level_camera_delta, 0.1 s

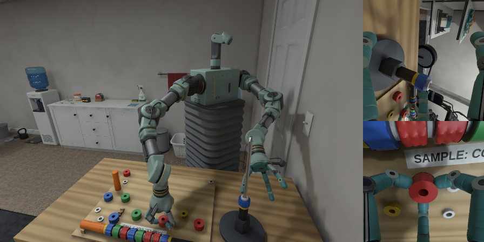R -97 644 551, -1 100 0, -66 0 75, 35, tips 0 -27 132, 22 12 132, -22 12 132. L 297 498 546, -9 50 -86, 45 -75 -49, 142, tips 0 82 147, 71 -41 147, -71 -41 147. Base. Camera 671, -1 35 94, 100 4 0

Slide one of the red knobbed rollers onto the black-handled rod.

R513447499500501500485t500505498i491496496m508496496 L500500500m500500500 B500500500
